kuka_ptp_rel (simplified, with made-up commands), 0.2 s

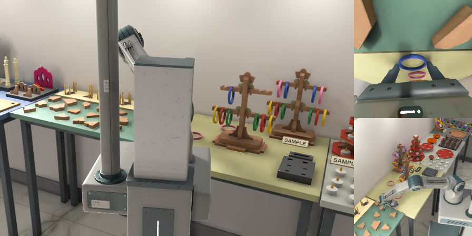R joints -36 64 -30 86 -3 53 123, 582 37 17, -14 -55 -82, 97 -25 0, 75. Torso joints 512. Base. Camera -1018 -86 692, 93 6 -36, 8 -100 4

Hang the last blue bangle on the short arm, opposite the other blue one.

PTP_REL {A1 -0.19, A2 -1.58, A3 -0.30, A4 0.95, A5 -0.16, A6 0.21, A7 -0.43}
GRIP(71.2)
